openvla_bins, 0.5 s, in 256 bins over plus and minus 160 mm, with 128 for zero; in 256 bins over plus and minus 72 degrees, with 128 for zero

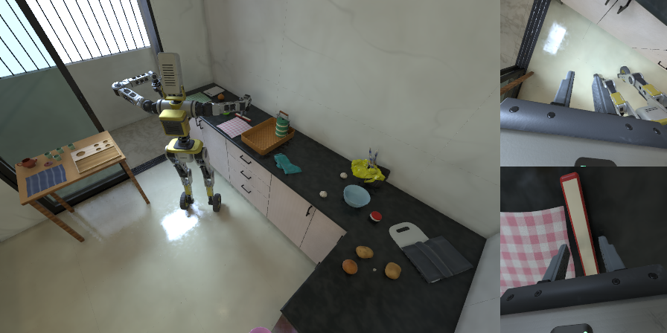R -69 -536 2147, -19 55 81, 65 -55 53, 48. L -804 -647 1927, 9 58 81, 84 39 -37, 30. Base. Camera 1217, 0 -70 -72

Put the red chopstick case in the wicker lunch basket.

128 142 143 128 128 128 112 128 128 128 128 128 128 70 128 128 128
